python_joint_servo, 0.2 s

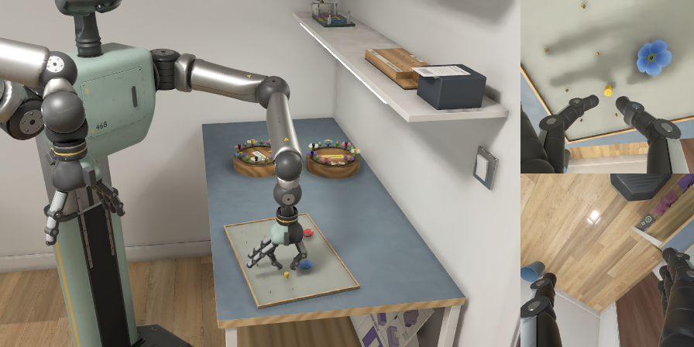R joints -15 134 26 125 -66 36 59, 420 -326 393, 0 0 -100, 0 100 0, 126, tips 0 -75 145, 23 74 147, 0 74 147, -23 74 147. L joints 84 26 -110 77 -66 -1 -5, 577 179 54, 0 0 -100, 83 55 0, 20, tips 0 20 145, 23 -103 129, 0 -18 146, -23 -103 129. Torso joints 832. Base. Camera 1249 -820 944, -54 71 -45, 80 60 -1
right.servo_j([-0.270, 2.347, 0.457, 2.173, -1.148, 0.634, 1.034])
right.gripper.move(0.126)
right.move_thumb(0.000, -0.075, 0.145)
right.move_index(0.023, 0.074, 0.147)
right.move_middle(0.000, 0.074, 0.147)
right.move_ring(-0.023, 0.074, 0.147)
left.servo_j([1.459, 0.458, -1.925, 1.346, -1.152, -0.014, -0.081])
left.gripper.move(0.020)
left.move_thumb(0.000, 0.020, 0.145)
left.move_index(0.023, -0.103, 0.129)
left.move_middle(0.000, -0.018, 0.146)
left.move_ring(-0.023, -0.103, 0.129)
torso.move(0.832)
base.move(0.000, 0.000, 0.000)

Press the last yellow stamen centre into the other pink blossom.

left.servo_j([1.460, 0.460, -1.925, 1.349, -1.153, -0.015, -0.081])
left.move_ring(-0.023, -0.102, 0.130)
